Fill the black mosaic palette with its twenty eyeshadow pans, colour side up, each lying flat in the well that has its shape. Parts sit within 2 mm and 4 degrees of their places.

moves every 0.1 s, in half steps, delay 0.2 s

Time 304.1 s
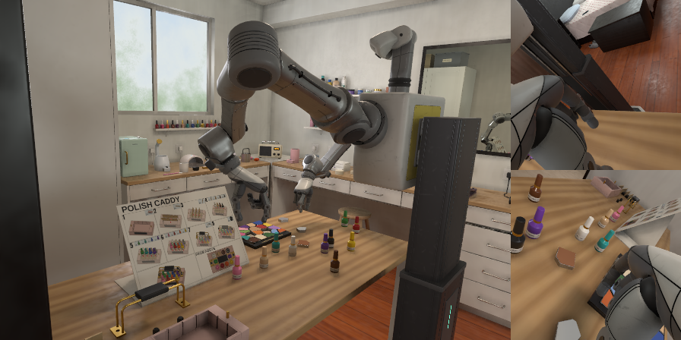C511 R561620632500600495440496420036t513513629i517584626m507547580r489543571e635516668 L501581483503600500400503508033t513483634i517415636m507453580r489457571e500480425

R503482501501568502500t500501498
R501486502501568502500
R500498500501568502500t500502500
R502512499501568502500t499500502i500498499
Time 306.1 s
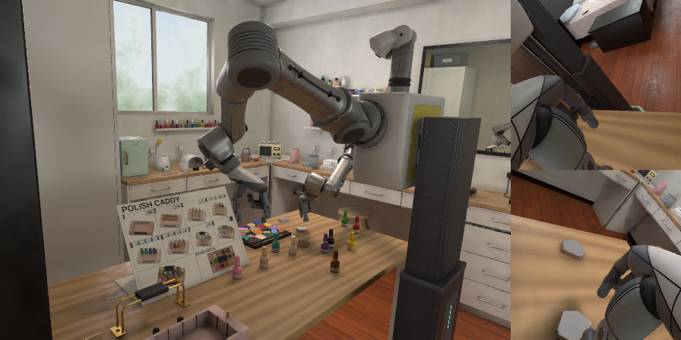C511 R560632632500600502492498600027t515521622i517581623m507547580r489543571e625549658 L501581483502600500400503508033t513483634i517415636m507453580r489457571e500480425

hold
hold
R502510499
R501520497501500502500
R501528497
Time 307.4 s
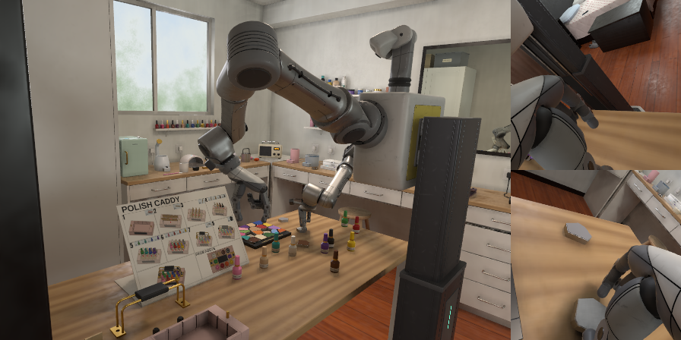C511 R560644632500600503501497600027t515521622i517581623m507547580r489543571e623557653 L501581483503600500400503508033t513483634i517415636m507453580r489457571e500480425

Rt500502500i500498500
Rt501505500i501495500
hold
Rt501504500i501495500
Rt501504500i501495500
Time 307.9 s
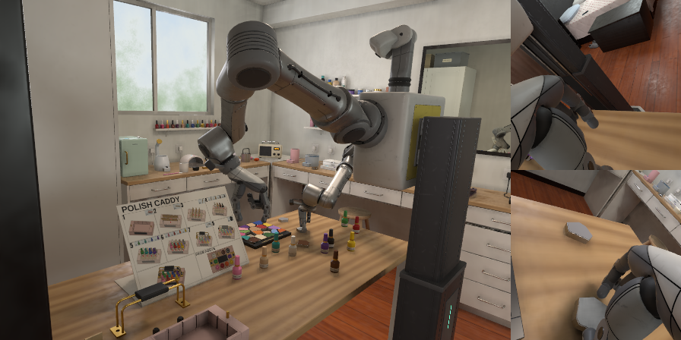C511 R560644632500600502501498600024t515523622i517578623m507547580r489543571e623557653 L501581483503600500400503508033t513483634i517415636m507453580r489457571e500480425

Rt500499500i500499500
Rt500504499i500496498m500500499r500500499
Rm500500497r500500497
Rt500506499i500495499
Rm500500497r500500497
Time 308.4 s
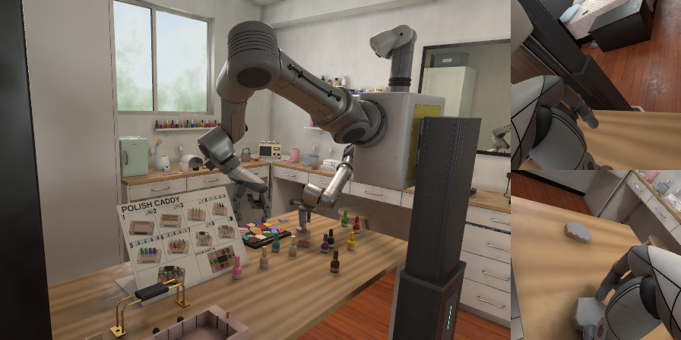C511 R560644632500600503501497600019t516525622i518575624m507547580r489543571e623557653 L501581483503600500400503508033t513483634i517415636m507453580r489457571e500480425

Rt500507499i501494499m500500497r500501498
R503500501t500508499i501492498m500500497r500501498
Rt500509498i501491497m500500497r500501498
Rt501510498r500501497
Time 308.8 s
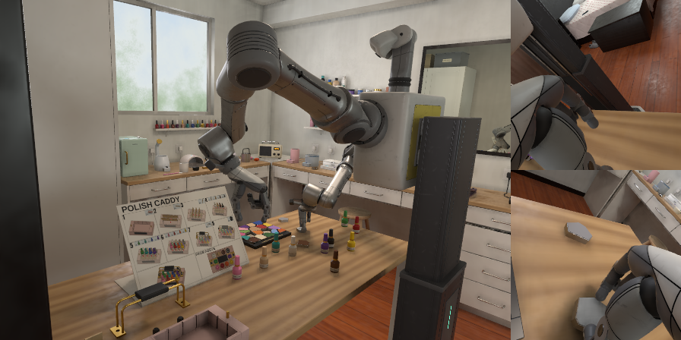C511 R560644632500600503501497600019t516526622i517575624m507547576r489544567e623557653 L501581483503600500400503508033t513483634i517415636m507453580r489457571e500480425

R503496501t501511497i502490496m500501498
R503488501t501512497i502489496m500501498r500501498
R502474499501498502500t501512497i502488496m500501498
R495460496500496500500t501513496i502487495m500500498r500500498
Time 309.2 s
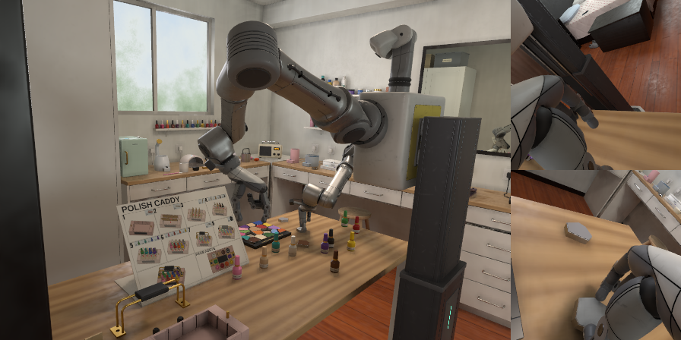C511 R560643632500600502501498600019t516526622i517575624m507547573r489545564e623557653 L501581483503600500400503508033t513483634i517415636m507453580r489457571e500480425

R474448487500488500500t501514496m500500498r500500498e474470507
R453444476500478500500t501515496i502486495m500500498e456462503
R432456464500470500500t501515496r500501499e443470492
R419472456500466500500t501515496m500500499r500501499e436478483
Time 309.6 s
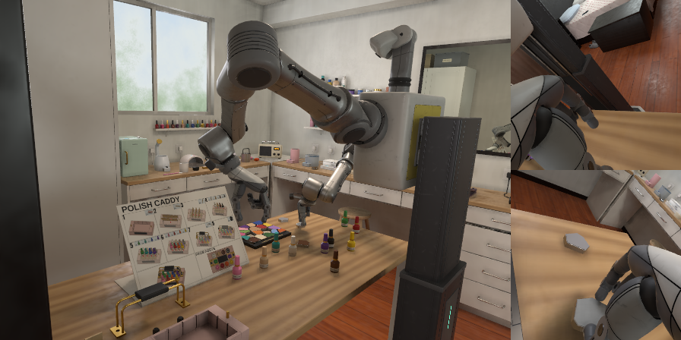C511 R557636630499600503497497600019t516526622i518575624m507548570r489546562e621553655 L501581483503600500400503508033t513483634i517415636m507453580r489457571e500480425

R413484454500460500500t501514496i502485494e435482476
R413492454500456500500t501514496e438482474
R415496453499456503500t501514496e442484473 L504498500
R412498452499456503500t501514496m500501499e445484471
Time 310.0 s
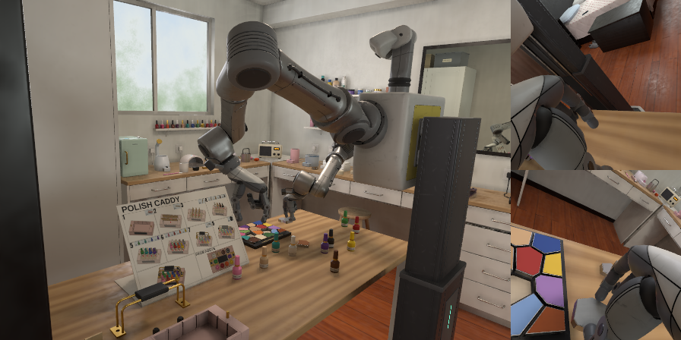C511 R542629623499600503475497597019t516526622i518575624m507548569r489547561e608547652 L501581483503600500400503508033t513483634i517415636m507453580r489457571e500480425

R412500452499458503500t501515496e446486468
R413502454499460503500t501515496e447488465
R417508456499464503500t501514496e452496462
R424512462499470503500t501514496e457504459
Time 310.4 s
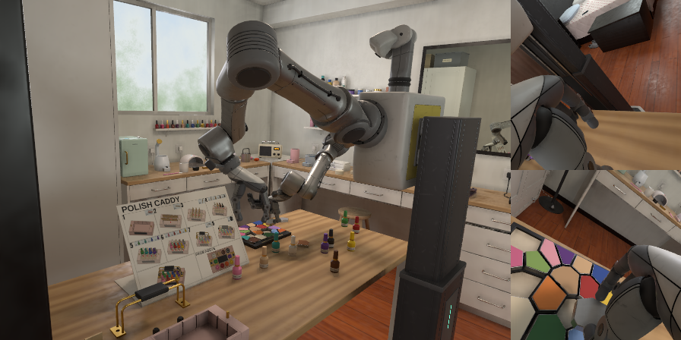C511 R520629612499600503442497581019t516526623i517575624m507549568r489547561e595543646 L501581483502600500400502508033t513483634i517415636m507453580r489457571e500479425

R445522471499480503500t501515496e471514463
R464526481499486503500t501515496
R486518492t501515496
R499506498t501514496
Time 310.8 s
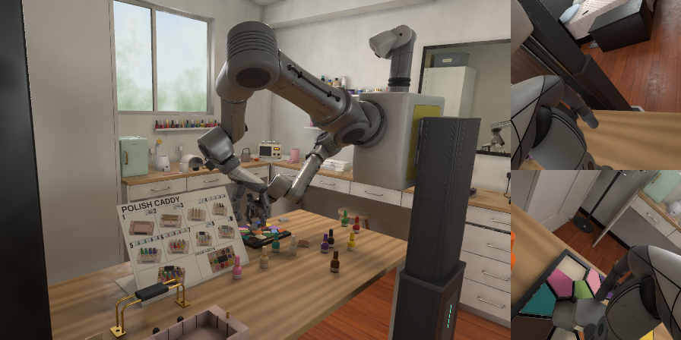C511 R503633604498600502426497567019t516526623i517575624m507549568r489547561e585544638 L501581483502600500400502508033t513483634i517415636m507453580r489457571e500479425

Rt501514495
Rt501515495
R503500501t501515496
R503502501503500501500t501514496
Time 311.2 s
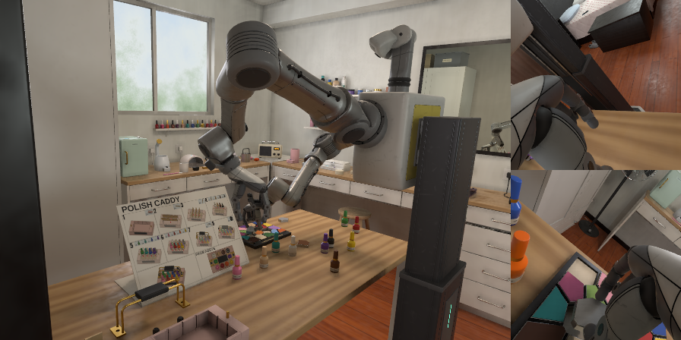C511 R501635603497600502423497564019t516526623i517575624m507549568r489547561e584545636 L501581483502600500400503508033t513483634i517415636m507453580r489457571e500479425

R504506500505500502500t501514496
R504508500505500502500t501514496
R503510501505500502500t501514496
R502512499t501514496
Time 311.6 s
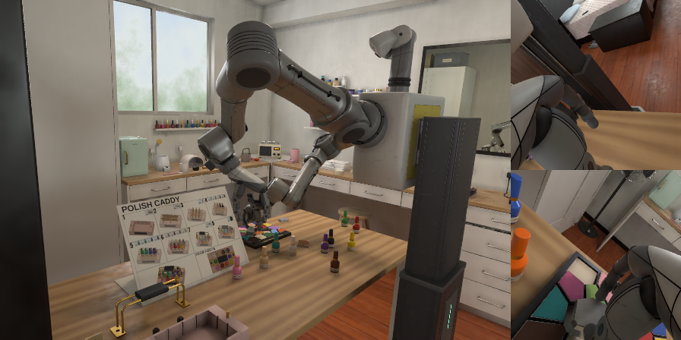C511 R501636603497600503423496564019t516526623i517575624m507549568r489547561e584546635 L501581483503600500400503508033t513483634i517415636m507453580r489457571e500479425

R504512498t501514496
R503508501t501514496
R503504501t500511497i502489496
Rt500504499i501496499
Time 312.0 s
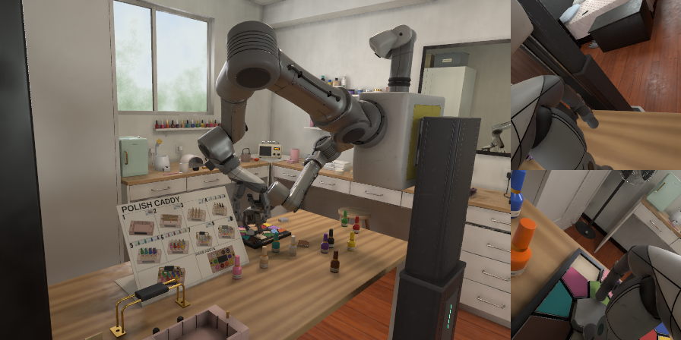C511 R501639603497600506423493564019t516526623i517575624m507549568r489547561e584549633 L501581483503600500400503508033t513483634i517415636m507453580r489457571e500479425

Rt500499500i500501500
hold
Rt500498500
R503498501t499497500i499503500m500499504r500499503
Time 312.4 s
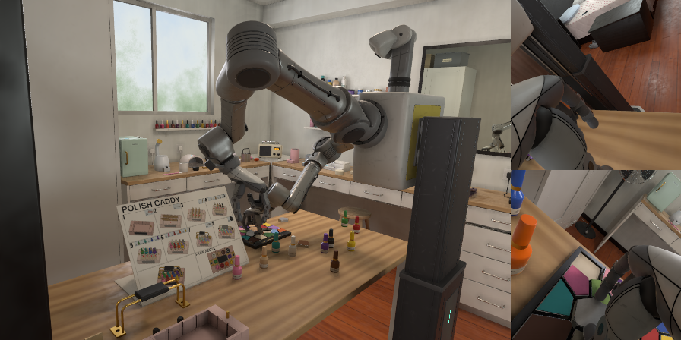C511 R501640603497600506424493564020t516526623i518575624m507549568r489547561e584549633 L501581483503600500400503508033t513483634i517415636m507453580r489457571e500479425

Rt499496500i499504500m500498507r500499506
Rm500498508r500499506
Rm500499507r500499506
Rm500500505r500498504
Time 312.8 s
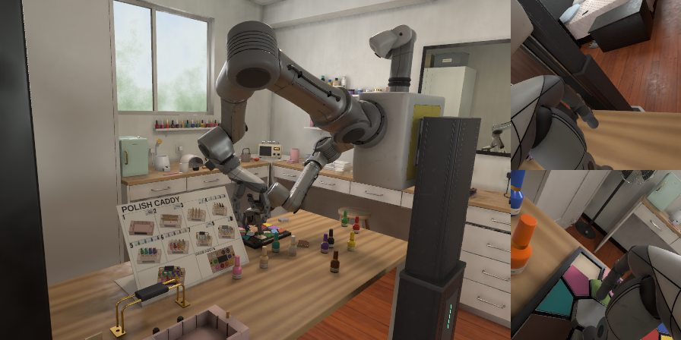C511 R501640603497600506424493564023t515523623i517578624m507548571r489546564e584549633 L501581483503600500400503508033t513483634i517415636m507453580r489457571e500479425

Rr500498504
Rm500500502r500499502
hold
hold
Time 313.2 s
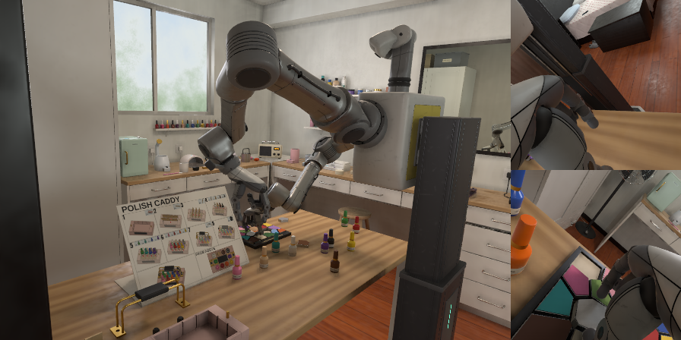C511 R501640603497600506424493564026t515521623i517580624m507547579r489543571e584549633 L501581483503600500400503508033t513483634i517415636m507453580r489457571e500479425

R502488499497500499500
R502480499495500498500t500502500i500498500e495482507
R501478502495500498500t501505500i501494500
R501480502495500498500
R502486499495500498500t501505500i501494500
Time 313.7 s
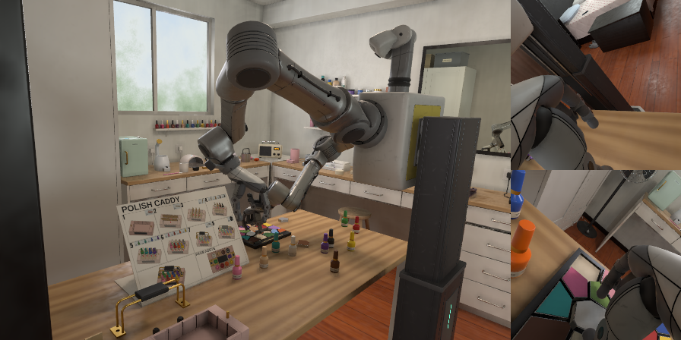C511 R501638603497600504423495564025t515522623i517579624m507547580r489543571e584547634 L501581483503600500400503508033t513483634i517415636m507453580r489457571e500480425

Rt501505500i501494500
Rt501505500i501494500
Rt501505500i501494500
Rt501505500i500494500
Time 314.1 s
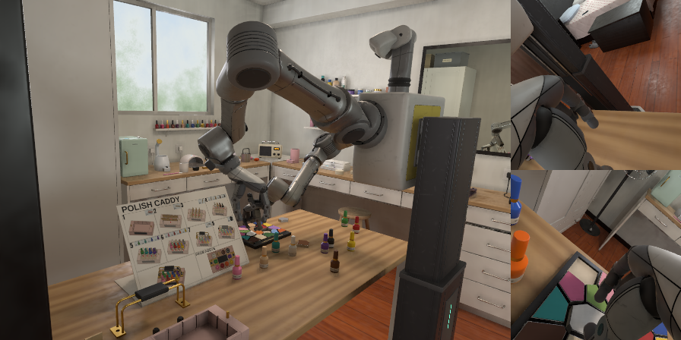C511 R500635603498600501424498564015t516528623i518571624m507547580r489543571e584545636 L501581483503600500400503508033t513483634i517415636m507453580r489457571e500480425

Rt501505500i500494500
Rt501505500i500494500
Rt501505500i501494500
Rt501505500i501494500
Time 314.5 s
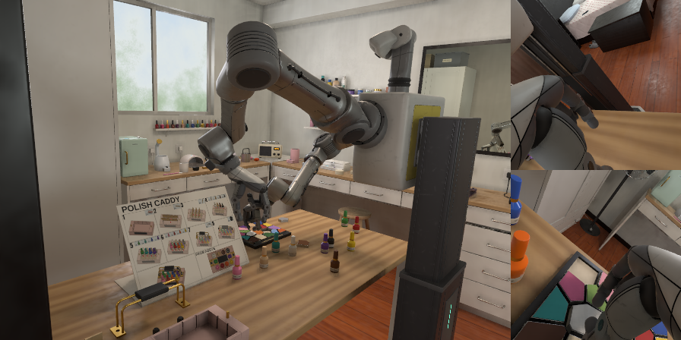C511 R500635603498600501423498564005t517534623i519564624m507547580r489543571e584545636 L501581483503600500400503508033t513483634i517415636m507453580r489457571e500480425

Rt501505500i501495499
R502500499t501505500
R503508501t501505500
R505516504t500503499i500496499
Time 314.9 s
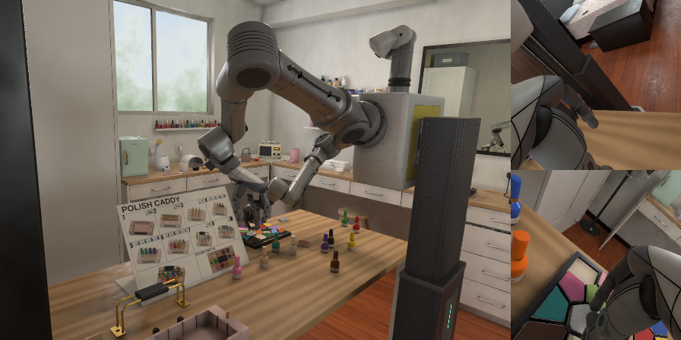C511 R500635603498600501423498564000t518541623i520557624m507547580r489543571e584545636 L501581483503600500400503508033t513483634i517415636m507453580r489457571e500480425

R505518504t501504498i501495498m500500497r500500497
R503516501t500503498m500500496
R502512499r500500497
R502506499t500503499i500497498m500500497r500501497
